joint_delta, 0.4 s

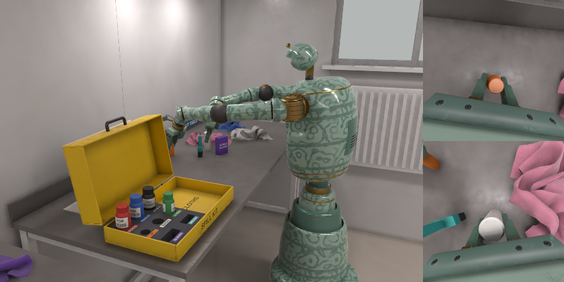R joints 99 -15 -108 39 -105 77 -169, 618 97 63, 24 11 -97, 38 -92 -1, 37. L joints 94 28 -96 49 100 -67 42, 732 283 57, 42 -1 -91, -2 -100 1, 29. Torso joints 286. Base. Camera -479 1754 667, 52 -80 -30, -84 -54 -1

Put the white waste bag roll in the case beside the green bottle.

R526504506510508522492488 L532505481512529481508489 T501 B500500500
